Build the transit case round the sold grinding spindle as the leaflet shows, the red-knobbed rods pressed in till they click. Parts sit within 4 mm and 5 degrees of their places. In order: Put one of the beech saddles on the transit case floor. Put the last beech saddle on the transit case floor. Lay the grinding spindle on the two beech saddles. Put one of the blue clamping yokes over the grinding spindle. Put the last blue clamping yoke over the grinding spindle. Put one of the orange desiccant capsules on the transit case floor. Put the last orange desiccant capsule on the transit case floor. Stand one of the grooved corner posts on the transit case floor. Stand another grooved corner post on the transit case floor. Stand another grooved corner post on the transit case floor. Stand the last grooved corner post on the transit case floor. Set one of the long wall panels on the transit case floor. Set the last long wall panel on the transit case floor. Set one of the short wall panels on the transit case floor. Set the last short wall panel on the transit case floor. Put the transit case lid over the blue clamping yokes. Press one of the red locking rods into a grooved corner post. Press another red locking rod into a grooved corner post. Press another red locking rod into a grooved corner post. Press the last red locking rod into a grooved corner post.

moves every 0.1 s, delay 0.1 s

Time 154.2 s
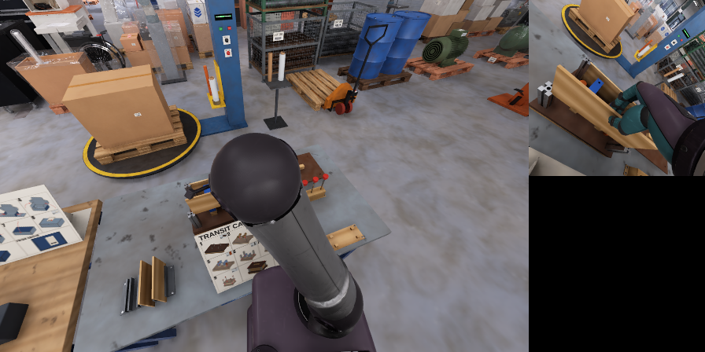C550 R456657361503600506454496588001t516535624i524553625m508550625r490543556l478542551e501540284

hold
R502506499
R501514499
R501525499
R500533499
R501540499
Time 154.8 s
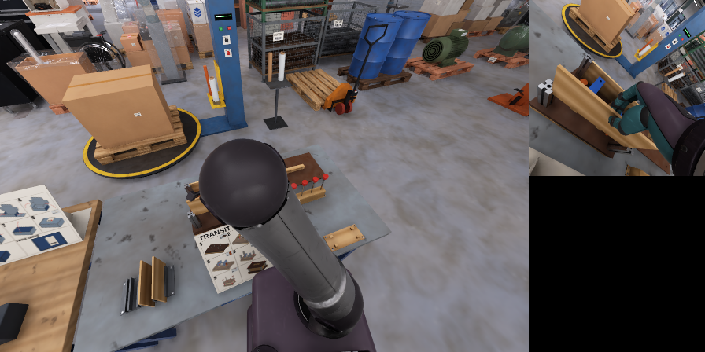C550 R456661361502600506454496589001t516535624i524553625m508550625r490543556l478542551e496543284

R502544499
R502543499e452542494
R502539499
R501531499t501519493i499496499m497489494
R501522499
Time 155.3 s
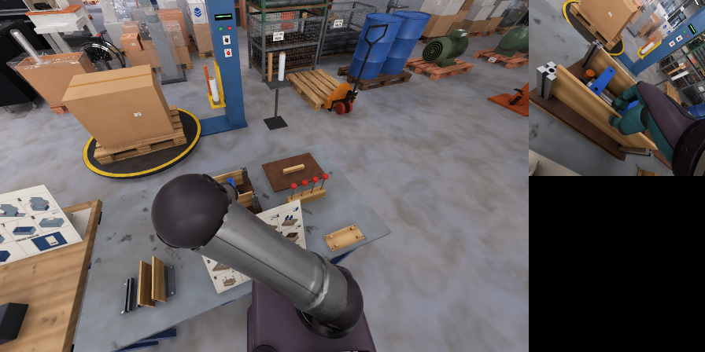C550 R456678361503600505454496588001t516535624i524553625m508550625r490543556l478542551e477557282

R501513499
hold
hold
hold
Rt500514495i499497499m497491495
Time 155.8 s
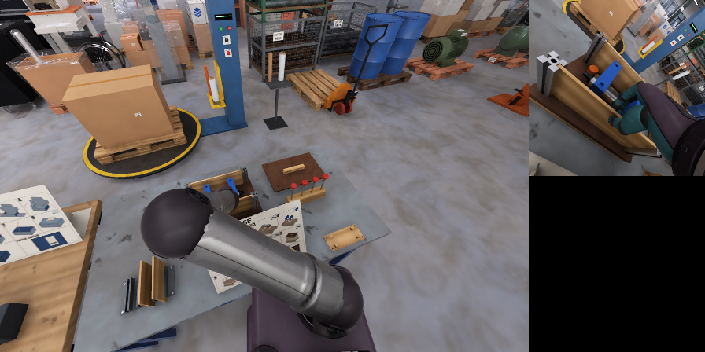C550 R456684361502600506454496589001t516535624i524553625m508551625r490543556l478542551e472563282

R501498499t500505499i500499500m499497499
R502491499t500499500i500501500m500501500
R501481498t500497500i500503500m501503500
R495468492500497497500t500496499i500505499m501505499
R487460484499492494500t499486500i500515500m500520499r500498504l500499504
R475463472499486488500t499490500m500517500r500499504l500499503
